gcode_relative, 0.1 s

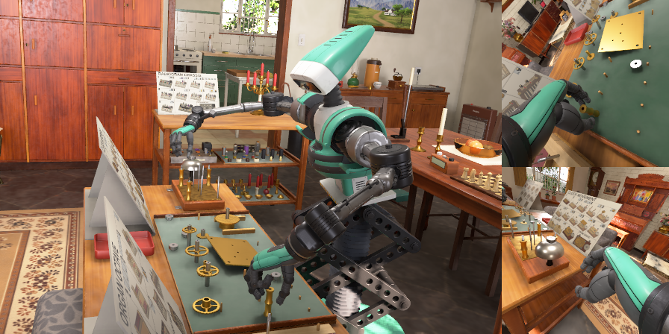R 591 -296 97, -6 52 -85, 71 62 33, 36, tips 15 21 124, 24 72 125, 7 72 126, -10 41 66, -21 40 59. L 400 680 57, 0 0 -100, -82 57 0, 32, tips 15 -24 125, 24 -70 126, 7 -70 126, -10 -40 66, -21 -39 59. Base. Camera 594 1579 595, -14 -95 -27, -99 12 8

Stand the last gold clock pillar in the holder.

T1 G91 G1 X0.0 Y0.0 Z0.0 A0.0 B0.0 C0.0 S35.9
T2 G91 G1 X0.0 Y0.0 Z0.0 A0.0 B0.0 C0.0 S20.1
T2 M100 (thumb) 0.0 -3.0 0.0
T2 M100 (index) 0.0 3.5 0.0
T2 M100 (middle) 0.0 3.0 0.0
